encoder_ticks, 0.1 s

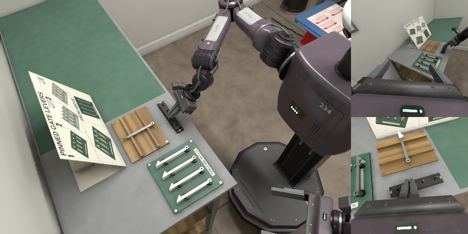R joints 108 98 -119 137 -51 -38 -55, 442 -351 49, 65 -12 -75, -18 -98 0, 4. L joints 15 60 29 139 -72 10 -101, 434 174 308, 62 -70 -36, -78 -56 -28, 110. Torso joints 616. Base. Camera 661 210 951, -21 -50 -84, -87 48 -7
3274,3167,699,3604,1468,1611,1420,4,2219,2730,2376,3633,1231,2163,898,110,616,0,0,2048

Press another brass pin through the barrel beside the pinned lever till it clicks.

3392,3173,622,3609,1414,1619,1442,0,2207,2721,2380,3636,1229,2159,890,110,621,0,0,2048
